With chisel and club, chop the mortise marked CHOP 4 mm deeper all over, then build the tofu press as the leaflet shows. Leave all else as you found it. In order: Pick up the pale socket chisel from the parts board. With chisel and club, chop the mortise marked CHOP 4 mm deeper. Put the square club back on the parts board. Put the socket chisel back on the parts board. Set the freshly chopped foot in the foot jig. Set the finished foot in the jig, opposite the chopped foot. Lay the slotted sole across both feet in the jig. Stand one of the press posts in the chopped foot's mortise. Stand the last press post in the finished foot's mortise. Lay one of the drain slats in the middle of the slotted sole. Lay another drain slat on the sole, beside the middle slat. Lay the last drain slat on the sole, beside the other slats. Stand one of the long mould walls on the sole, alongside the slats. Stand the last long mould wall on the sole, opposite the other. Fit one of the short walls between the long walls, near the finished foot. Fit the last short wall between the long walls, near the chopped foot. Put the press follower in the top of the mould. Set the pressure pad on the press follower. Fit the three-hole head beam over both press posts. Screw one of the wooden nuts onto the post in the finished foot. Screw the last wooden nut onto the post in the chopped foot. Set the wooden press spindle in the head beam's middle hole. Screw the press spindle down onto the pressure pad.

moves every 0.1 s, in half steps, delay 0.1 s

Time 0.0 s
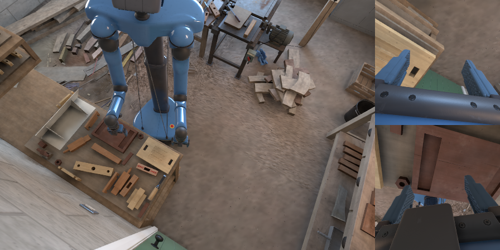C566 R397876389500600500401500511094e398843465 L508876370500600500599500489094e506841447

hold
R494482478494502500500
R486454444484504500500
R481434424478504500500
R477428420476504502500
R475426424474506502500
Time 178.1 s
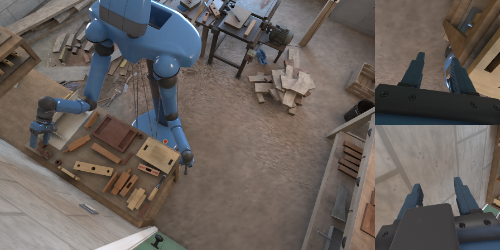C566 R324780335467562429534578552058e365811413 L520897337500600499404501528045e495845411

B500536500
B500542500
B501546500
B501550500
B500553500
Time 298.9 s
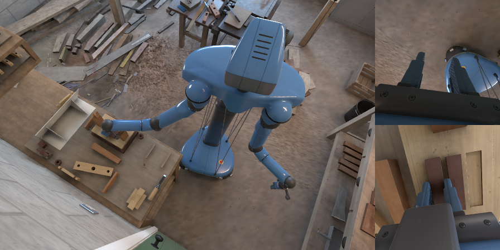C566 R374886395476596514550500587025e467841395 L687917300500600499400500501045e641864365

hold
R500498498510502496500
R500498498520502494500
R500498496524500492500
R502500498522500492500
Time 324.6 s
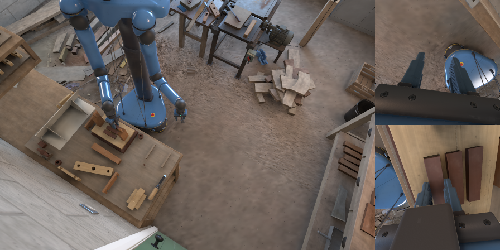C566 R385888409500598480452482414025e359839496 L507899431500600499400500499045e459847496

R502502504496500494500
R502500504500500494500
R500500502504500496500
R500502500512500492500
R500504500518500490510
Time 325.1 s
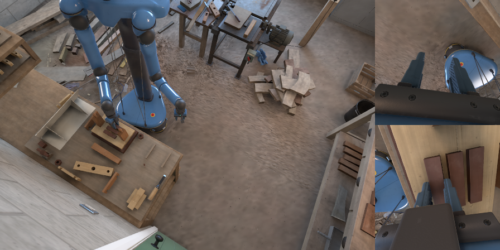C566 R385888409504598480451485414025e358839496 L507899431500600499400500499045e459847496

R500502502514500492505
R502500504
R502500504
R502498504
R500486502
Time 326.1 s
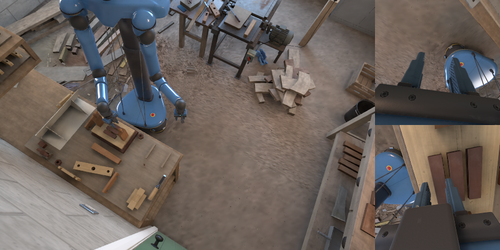C566 R386881410511599492450498413030e358837491 L507899431500600499400500499045e459847496

hold
hold
hold
R504460472486500502510
R508422446470498504500
R508406438464498504500
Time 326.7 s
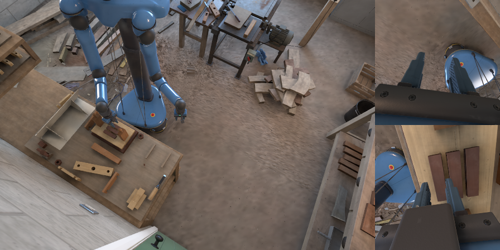C566 R386874406511598486450493414030e359836488 L507899431500600499400500499045e459847496

R506406442464500504500
R502400448464500504500
R496400452464502504500
R486398456464506502500
R472400462466510502500
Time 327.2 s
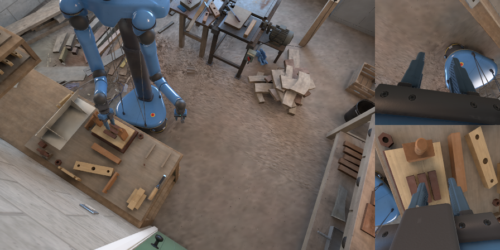C566 R387847391507588454451463421040e361833485 L507900431500600499400500499045e459847496

R454406468468514502500
R438416474472516500500
R422428479474520496500
R408442485478522496500
R400456495482524496500
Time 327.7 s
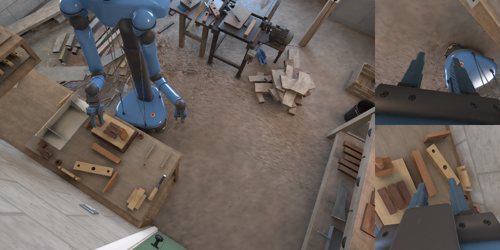C566 R371824383499572431440445443040e357833484 L507900431500600499400500499045e459847496

R396464501484526494500
R394472507486526494500
R394478511488526494500
R396484517490526494500
R394488523492526494500
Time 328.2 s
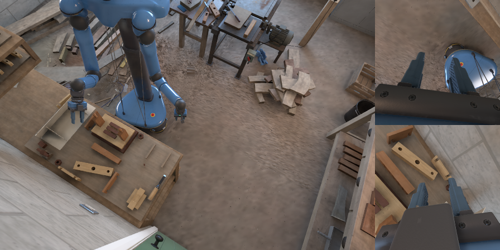C566 R345816384487564424427442464040e349835486 L507899431500600499400500499045e459847496

R394490527492526494500
R396494531492526494500
R398496537492526494500
R400498543492528494500
R404500547494528492500
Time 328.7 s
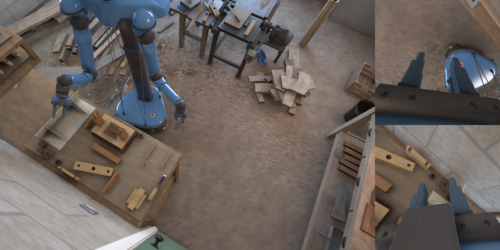C566 R316814392472559424417445488040e341838491 L507899431500600499400500499045e459847496

R406502551494526492500
R408506555494526492500
R410508559494528492500
R412512563494528492500
R416518569496526492500
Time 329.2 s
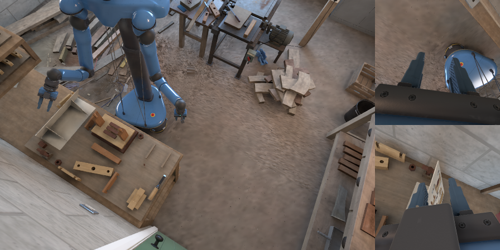C566 R287815409457557430413453515040e333841501 L507899431500600499400500499045e459847496

R423522573498526490500
R427528576498528488500
R435538578500526488500
R443548578502526486500
R455560578506524482500
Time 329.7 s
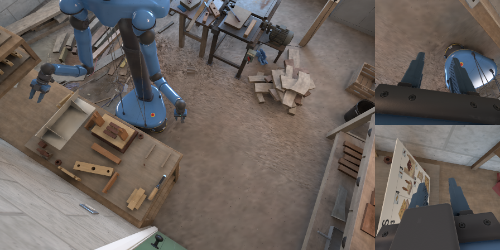C566 R267824429447561441415463537040e332844511 L507899431500600499400500499045e459847496

R467572574508522480500
R480580570510520478500
R492588564512516474500
R506592560512514472500
R516594556514512474500
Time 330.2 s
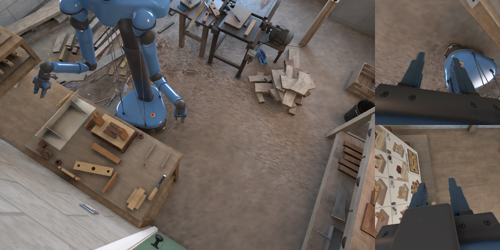C566 R261843447451575455417476550040e335846519 L507899431500600499400500499045e459847496

R524594554516510474500
R530594552516508472500
R536590552514508470500
R540588552514510470500
R542580552514510472500
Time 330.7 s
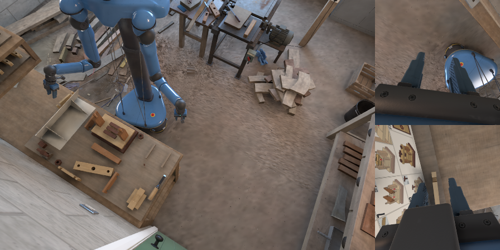C566 R268869462470591470417491555040e341847527 L507899431500600499400500499045e459847496

R540568546512506476500
R526540526506504486500
R510514508
hold
hold
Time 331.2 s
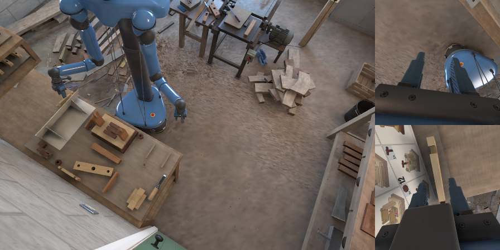C566 R276883471485597479420500559040e346848531 L507899432500600499400500499045e459847496

R498528496502500500500
R498556492
R498556494
R498544498
R500538500
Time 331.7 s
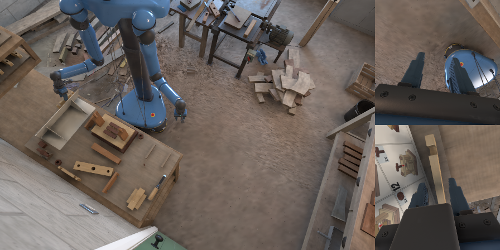C566 R276892470485597480420500559040e346848531 L507899431500600499400500499045e459847496

R502538500
R500538500
R500536500
R500522500
hold
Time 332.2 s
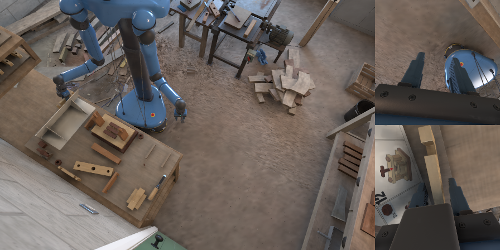C566 R276904470485597480420500559040e347848532 L507899431500600499400500499045e459847496

hold
R500498500500502500460
hold
hold
hold
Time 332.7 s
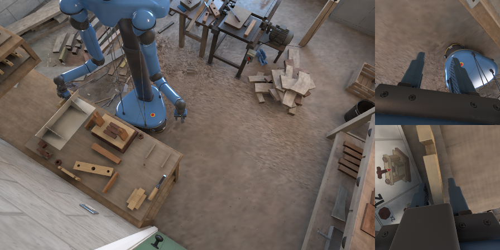C566 R276904470484597480420500560023e347848532 L507899431500600499400500499045e459847496

hold
hold
R500498502
R500488502
R500476500
R500462500
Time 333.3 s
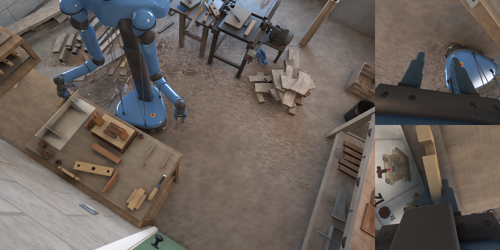C566 R275902470484597480420500560018e347848532 L507899431500600499400500499045e459847496

R500454500
R500468500
hold
hold
hold
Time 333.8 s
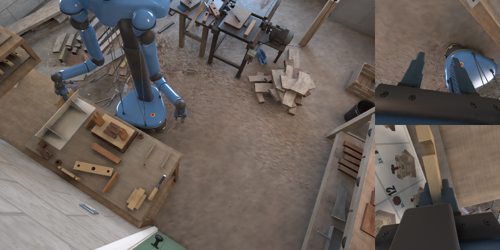C566 R275895470484597480420500560018e346848531 L507899431500600499400500499045e459847496

hold
R488466468494494504500
R478434436488488508500
R477420424486486508500
R479420426486484510500
R482418428484484510500
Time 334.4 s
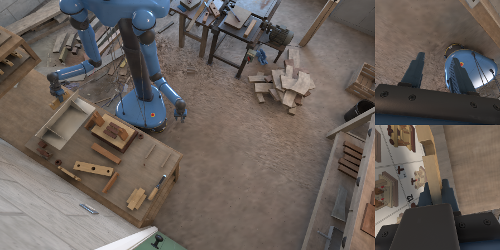C566 R271882457481594471415500553018e339847524 L507899431500600499400500499045e459847496

R488414428484484510500
R494412432486484508500
R498412432486484508500
R500412436484484510500
R504410436484484510500
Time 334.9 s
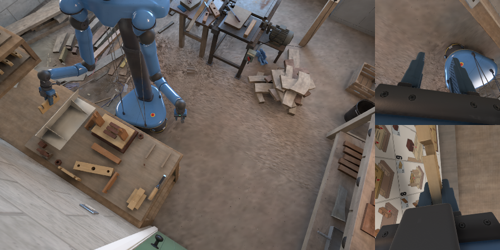C566 R269858437479587455408498540018e330844514 L507899431500600499400500499045e459847496

R510408440486482510500
R516406442486482510500
R520406444484482510500
R524406446486480510500
R530406448486480512500
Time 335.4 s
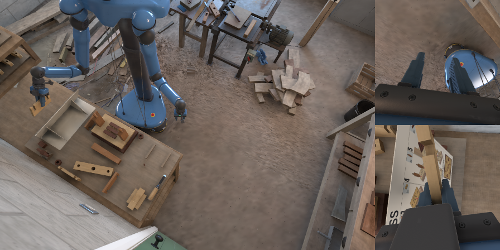C566 R273833421480578440403494524018e322839502 L507899431500600499400500499045e459847496

R534406450486480512500
R540408454486480510500
R546408458486480510500
R550410460486478512500
R556412462486478512500
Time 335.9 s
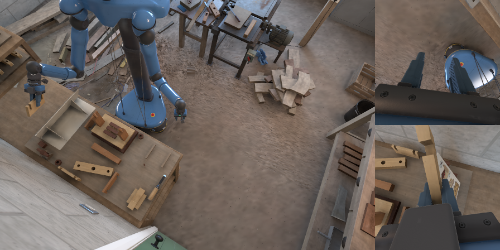C566 R282810409484568429401486508018e319833491 L507899431500600499400500499045e459847496

R562416464488476512500
R568420466488476512500
R576426469490476510500
R582432471490474510500
R590440473492474512500
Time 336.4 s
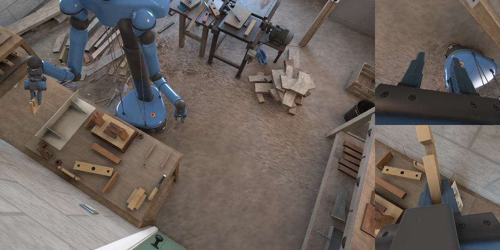C566 R303786399496558419404474487018e321824476 L507899431500600499400500499045e459847496

R596450475494474510500
R600460479494472510500
R602468481496472510500
R606476483498474508500
R608488485500474506500
